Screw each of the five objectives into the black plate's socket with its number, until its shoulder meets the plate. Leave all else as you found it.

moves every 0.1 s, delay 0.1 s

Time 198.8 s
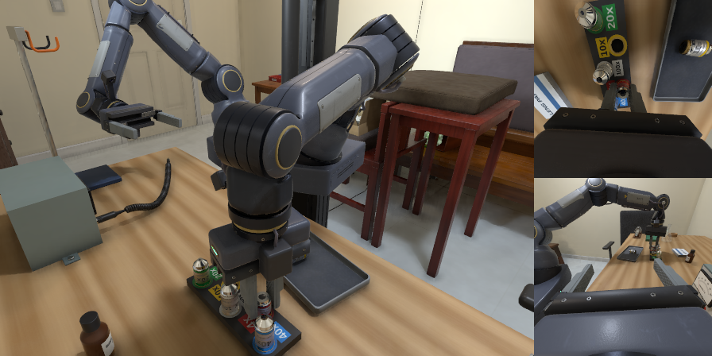C527 R441556421583507444445493417110e408492503 L498587327500600500593500538022e545515388

L500499501500561500500
L500499501500562500500
L500499501500560500500
L500499501500562500500
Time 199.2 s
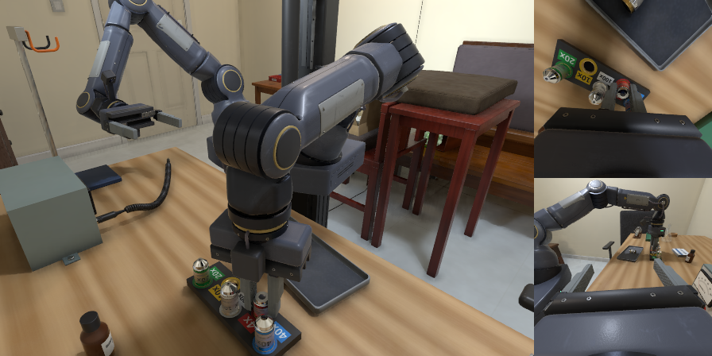C527 R441556421583507444445493417110e408492503 L498587327500600500588500452022e547518387

L500499501500562500500
L500499501500562500500
L500499501500562500500
L500499501500562500500
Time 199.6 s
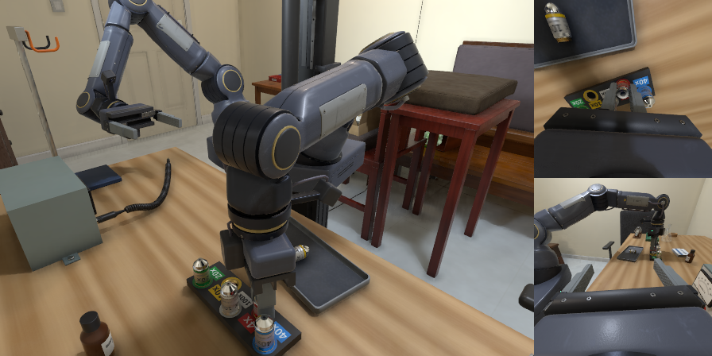C527 R441556421583507444445493417110e408492503 L498587327501600500517500401022e549520386

L500499501500561500500
L500499501500562500500
L500499502500561500500
L500499502500561500500
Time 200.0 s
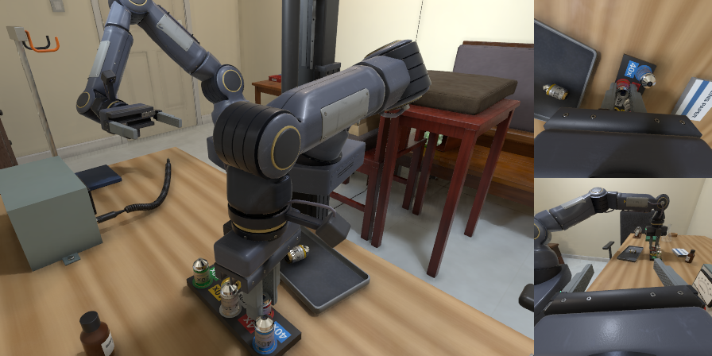C527 R441556421583507444445493417110e408492503 L498587327500600500434500425022e550523385

L500499502500561500500
L500499502500561500500
L500499502500561500500
L500499502500558500510
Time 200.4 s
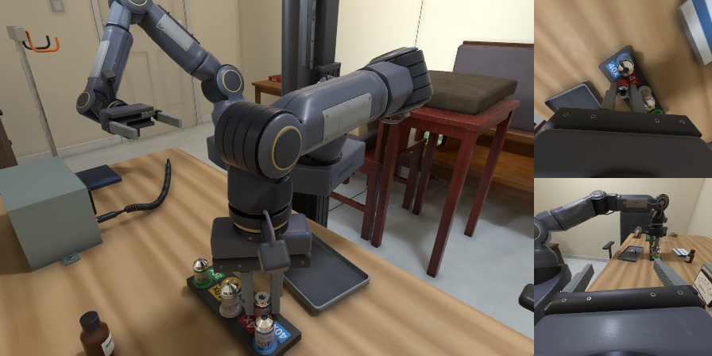C527 R441556421583507444445493417110e408492503 L498587327500600500400500505022e552525384

L500499502500537500507
L500499502500514500500
hold
hold
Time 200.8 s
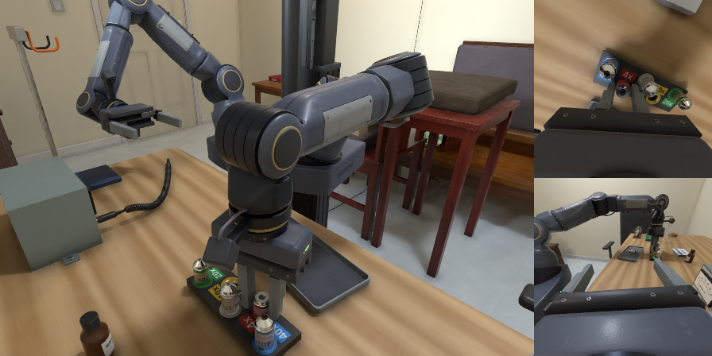C527 R441556421583507444445493417110e408492503 L497587327500600500412500548032e552527384

hold
hold
hold
L500499501500475500500
L500499501500450500500
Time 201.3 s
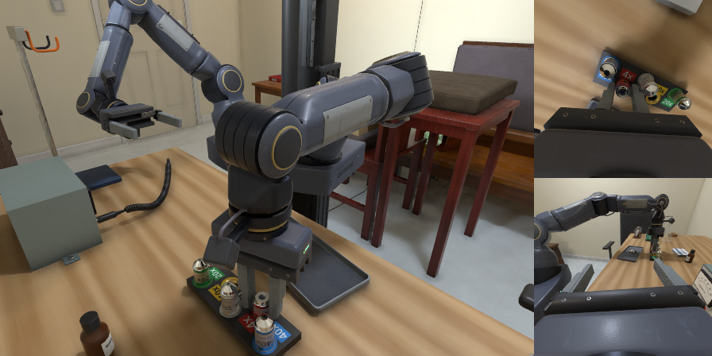C527 R441556421583507444445493417110e408492503 L497587327500600500410500545029e552527384

L500499500500439500500
L501499500500439500500
L501499501500439500500
L500498502500439501500
